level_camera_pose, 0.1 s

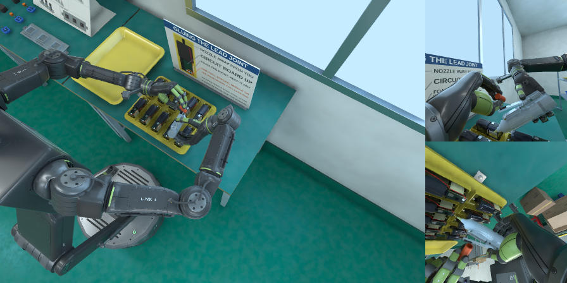R -128 868 396, -93 12 36, -9 85 -52, 40, tips 15 19 125, 21 74 125, 4 75 126, -12 75 122, -28 70 109. L -116 848 472, 68 45 -59, -67 71 -23, 7, tips 15 -35 124, 24 -59 127, 6 -54 125, -10 -42 59, -22 -41 53. Base. Camera 1797, 0 93 36, 100 0 0
R468717349407512536491585448040t500500500i500500500m500500500r500500500l500500500 L471712368568545441433571477007t500500500i500500500m500500500r500500500l500500500 B500500500

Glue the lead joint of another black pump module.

R467719350408512536491585448025t500516497i500489498m500494499r500498500 L470713369567545441433571478000t501498499i499504499m500499500r500501503l501501502
